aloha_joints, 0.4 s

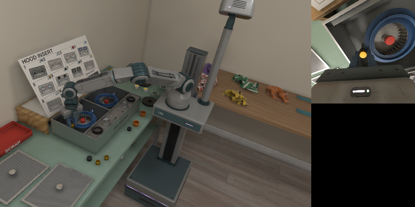R joints 25 65 -35 58 36 66 50, 573 -438 937, 1 1 -100, -95 30 -1, 24. Torso joints 592. Base. Camera 1362 277 1834, -79 -26 -56, -41 90 16
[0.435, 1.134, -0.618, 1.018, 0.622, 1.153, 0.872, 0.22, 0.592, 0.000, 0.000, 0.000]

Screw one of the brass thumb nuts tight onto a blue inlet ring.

[0.386, 1.180, -0.748, 1.006, 0.751, 1.200, 1.700, 0.00, 0.591, 0.000, 0.000, 0.000]
